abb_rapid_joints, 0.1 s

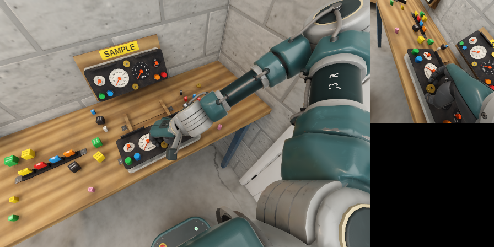R joints 108 52 -138 135 30 -37 71, 397 -83 66, 1 -1 -100, 75 66 0, 29, tips 14 25 124, 23 69 125, 6 69 125, -10 41 63, -21 39 58. Torso joints 731. Base. Camera 117 -36 591, 52 -24 -82, -43 -90 0
MoveAbsJ [107.7,51.6,-138.2,134.7,30.5,-37.5,71.2], vmax, fine, tool0;
g_MoveTo 29.2;
Set_thumb [14.4,24.9,124.3];
Set_index [23.4,69.2,125.0];
Set_middle [6.3,69.1,125.3];
Set_ring [-10.0,40.9,62.7];
Set_little [-21.2,39.0,58.2];
Set_torso [731.0];
Set_base [0.0,0.0,0.0];

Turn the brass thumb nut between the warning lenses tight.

MoveAbsJ [113.9,49.8,-145.0,131.4,35.4,-24.1,59.4], vmax, fine, tool0;
g_MoveTo 29.3;
Set_thumb [14.4,24.2,124.3];
Set_index [23.4,68.3,125.1];
Set_middle [6.3,69.1,125.2];
Set_ring [-10.0,40.8,63.8];
Set_little [-20.9,38.8,59.5];
Set_base [-0.1,0.0,0.0];
